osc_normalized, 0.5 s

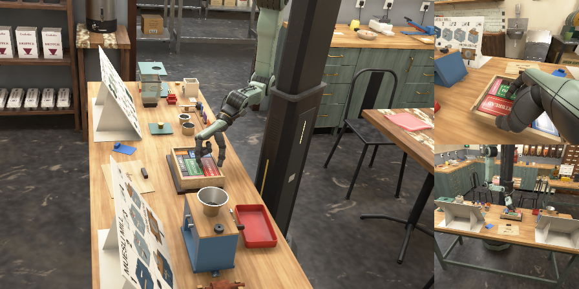R -55 427 60, -47 32 -83, 55 84 1, 33, tips 19 20 149, 20 91 150, 8 54 76, -14 52 67. Base. Camera -859 1421 883, 53 -68 -50, -74 -66 11

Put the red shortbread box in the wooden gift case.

[0.013, -0.005, 0.054, 0.000, 0.000, 0.000, 0.30, 0.000, -0.014, 0.000, -0.006, 0.038, -0.001, 0.000, -0.009, 0.074, 0.000, -0.026, 0.072, 0.000, 0.000, 0.000]
